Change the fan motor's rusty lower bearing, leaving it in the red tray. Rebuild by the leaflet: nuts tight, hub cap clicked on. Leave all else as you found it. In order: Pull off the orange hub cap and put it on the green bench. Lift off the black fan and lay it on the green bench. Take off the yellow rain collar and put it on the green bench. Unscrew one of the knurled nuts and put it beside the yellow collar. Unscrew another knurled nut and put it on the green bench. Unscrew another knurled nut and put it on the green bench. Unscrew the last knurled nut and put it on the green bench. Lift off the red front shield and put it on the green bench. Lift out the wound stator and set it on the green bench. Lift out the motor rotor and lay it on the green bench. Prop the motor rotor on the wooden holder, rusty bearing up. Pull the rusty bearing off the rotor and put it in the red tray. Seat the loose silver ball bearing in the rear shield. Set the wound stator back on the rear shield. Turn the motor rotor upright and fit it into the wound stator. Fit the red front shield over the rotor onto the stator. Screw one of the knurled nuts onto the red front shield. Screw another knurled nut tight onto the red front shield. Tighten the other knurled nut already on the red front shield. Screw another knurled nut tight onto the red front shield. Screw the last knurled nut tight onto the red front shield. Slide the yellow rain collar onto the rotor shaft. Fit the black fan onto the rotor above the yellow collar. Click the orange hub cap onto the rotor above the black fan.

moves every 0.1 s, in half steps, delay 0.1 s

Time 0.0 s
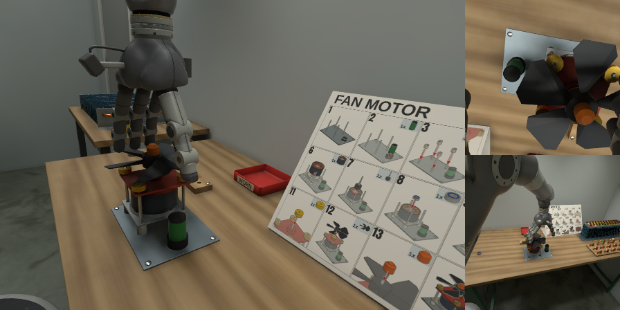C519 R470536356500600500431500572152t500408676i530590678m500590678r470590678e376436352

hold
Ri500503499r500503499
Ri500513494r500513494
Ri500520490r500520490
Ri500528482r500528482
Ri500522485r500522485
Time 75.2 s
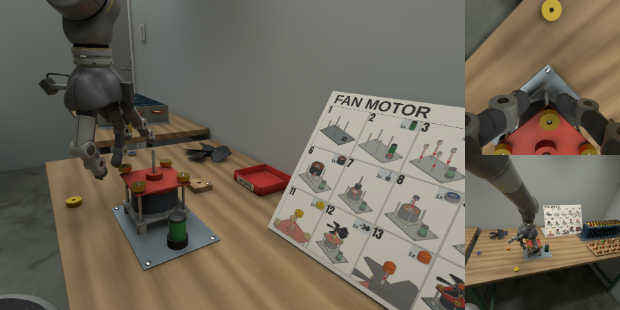C519 R443547372501600504515496599027t500474676i530624657m500524678r470623659e360426359

R550500495
R569498485
R582500491
R534506472t500507498
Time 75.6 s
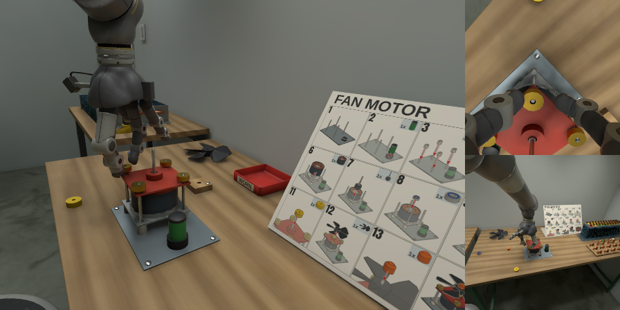C519 R455546372500600504516496599031t500470677i530624657m500524678r470623659e370431356

R486502441t500503499
R459500461t500501500
R452500503
R439500518
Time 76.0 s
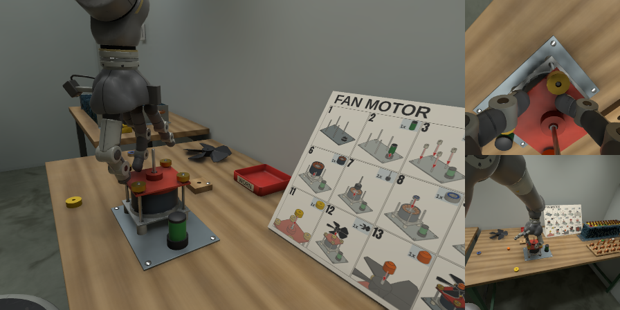C519 R453547365501600504515495599030t500474676i530624657m500526678r470623659e365429356

R425502513
R466496532m500494499
R514496559m500498500
R540500535
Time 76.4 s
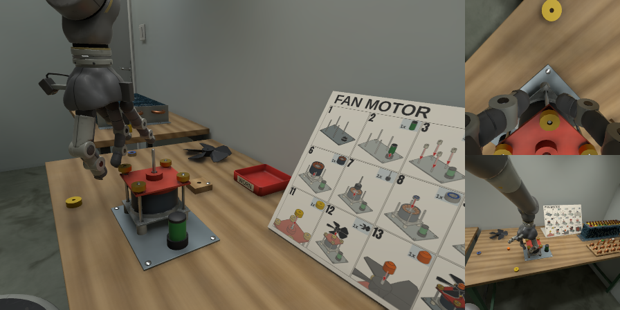C519 R444546374501600504515496599027t500474676i530624657m500524678r470623659e360426360

R548500495m500501500
R569498485
R582500491e553532476
R534504472t500508498
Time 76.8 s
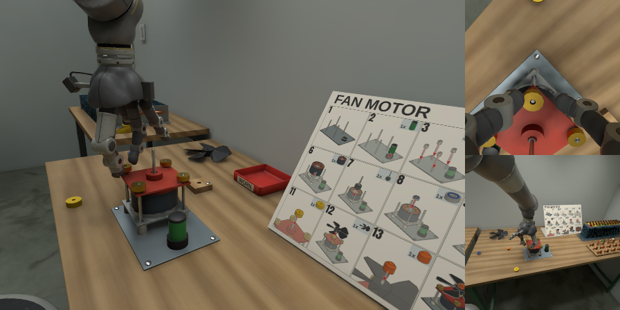C519 R455546372500600504515496599032t500469677i530624657m500525678r470623659e370431356

R486500439t500503499
R461500462
R452502505t500499500
R439500516
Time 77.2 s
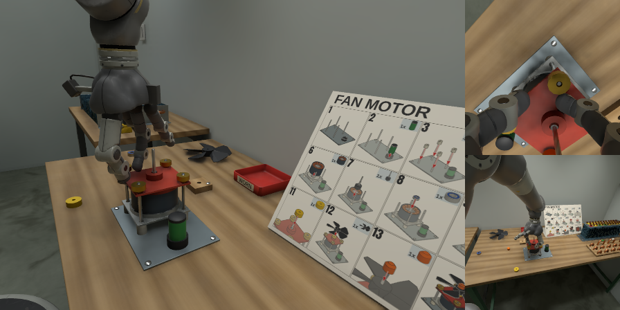C519 R453547365501600504515495599029t500474676i530624657m500526678r470623659e365429355

R427500511m500495499
R468496532m500494499
R514498559
R539500538m500499500
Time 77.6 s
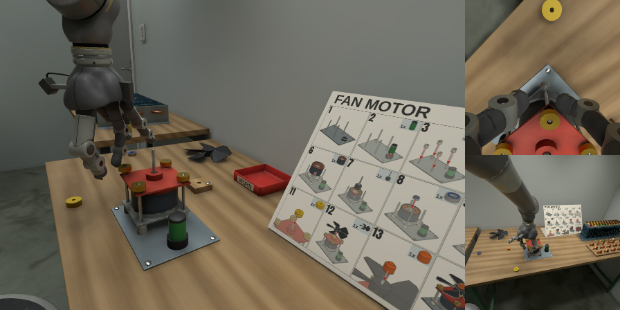C519 R443546372501600504515496599028t500473676i530624657m500524678r470623659e360426359

R548500495m500501500
R567498486m500501500
R582500491t500506499
R534504470t500508498
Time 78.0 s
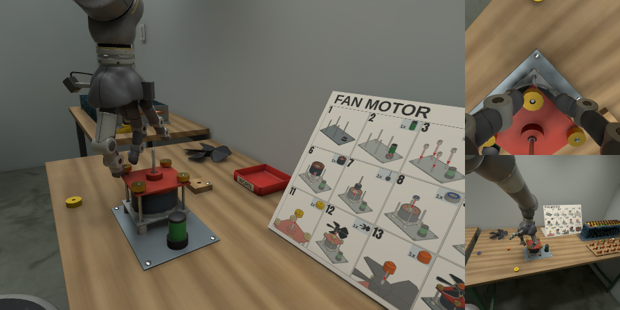C519 R457547373500600504515496599031t500470676i530624657m500525678r470623659e370431356

R486500439t500504499
R459500463t500501500
R452502505
R439500518
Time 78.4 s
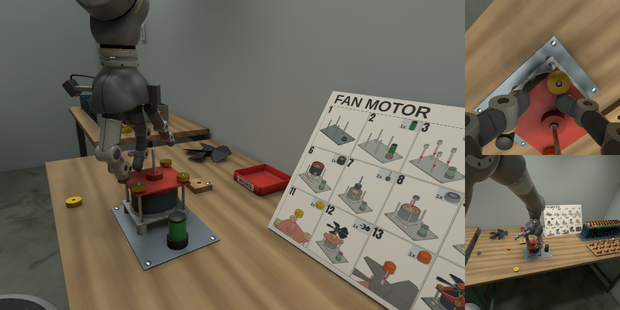C519 R452547366501600504515495599032t500474676i530624657m500529679r470623659e365429356

R427500511m500495499
R468496532m500494499e479490509
R514498561m500498500
R538500536
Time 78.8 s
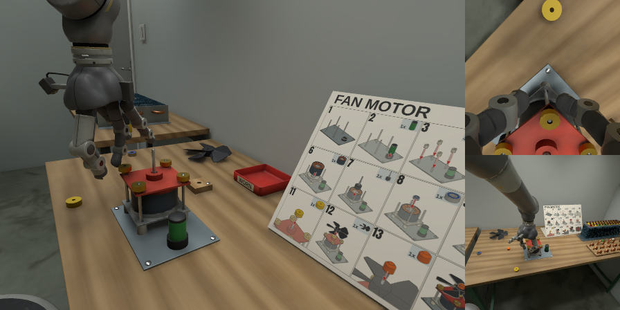C519 R445546374501600504515496599027t500473676i530624657m500524678r470623659e360426359

R546500495
R569498485
R584500492
R540504491t500508498
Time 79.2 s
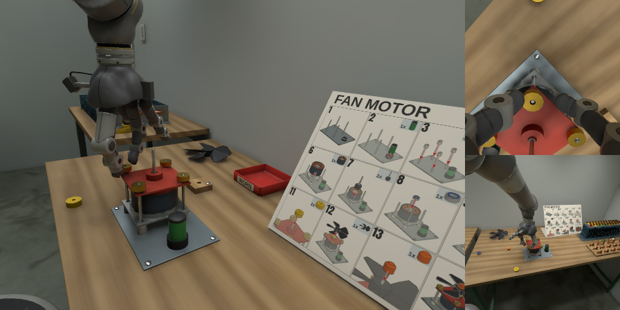C519 R455546372500600504516496599032t500469677i530624657m500524678r470623659e370431356

R492500474t500503499
R463500480
R454500499
R468498506t500499500
